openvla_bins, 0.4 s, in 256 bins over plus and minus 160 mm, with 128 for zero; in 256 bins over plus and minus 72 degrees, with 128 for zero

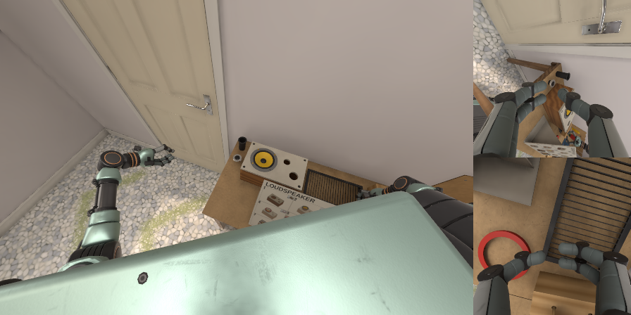R 609 236 775, -12 53 84, 6 -84 54, 17, tips 0 -18 129, 12 17 130, -12 16 130. L -316 -16 753, 58 -15 80, 44 -77 -46, 17, tips 0 17 145, 12 -16 147, -12 -17 147. Base. Camera 1670, 0 -51 -86

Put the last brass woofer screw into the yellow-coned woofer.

149 184 105 127 150 144 34 128 128 128 128 128 128 128 128 128 128 128 128 128 128 128 33 128 128 128 128 128 128 128 128 128 128 128 128
